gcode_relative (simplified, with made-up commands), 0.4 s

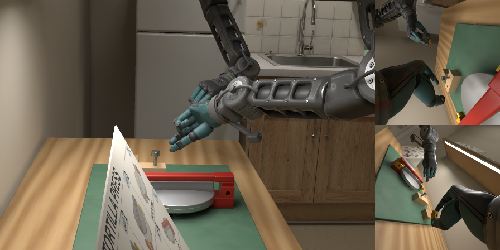R 142 -244 129, 64 -4 -77, 63 61 49, 11, tips 15 28 124, 16 62 125, 7 45 63, -10 42 56. L 278 -39 127, 72 -28 -64, 33 94 -4, 20, tips 15 -22 124, 15 -72 126, 7 -44 74, -10 -41 66. Base. Camera 742 1114 496, -38 -89 -25, -92 38 4

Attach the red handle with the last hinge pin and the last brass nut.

T1 G91 G1 X0.0 Y0.0 Z0.0 A0.0 B0.0 C0.0 S0.0
T2 G91 G1 X8.3 Y-51.4 Z-2.2 A0.5 B-1.7 C-20.8 S20.5
